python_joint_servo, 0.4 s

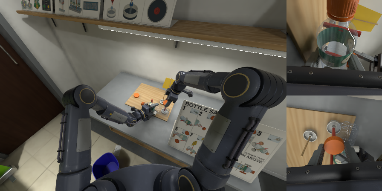R joints -4 27 -11 94 -1 53 106, 503 -230 121, 10 23 -97, -93 37 0, 47. L joints -11 64 11 105 139 44 86, 509 -162 61, 47 -85 -24, 23 -14 96, 57. Torso joints 512. Base. Camera 53 -11 677, 69 -9 -72, -12 -99 0
right.servo_j([-0.062, 0.466, -0.189, 1.640, -0.023, 0.931, 1.846])
right.gripper.move(0.047)
left.servo_j([-0.200, 1.111, 0.196, 1.837, 2.426, 0.764, 1.505])
left.gripper.move(0.057)
torso.move(0.512)
base.move(0.000, 0.000, 0.000)

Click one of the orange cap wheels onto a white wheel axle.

right.servo_j([-0.068, 0.464, -0.191, 1.638, -0.028, 0.939, 1.853])
right.gripper.move(0.063)
left.servo_j([-0.200, 1.111, 0.196, 1.837, 2.427, 0.764, 1.504])
left.gripper.move(0.048)
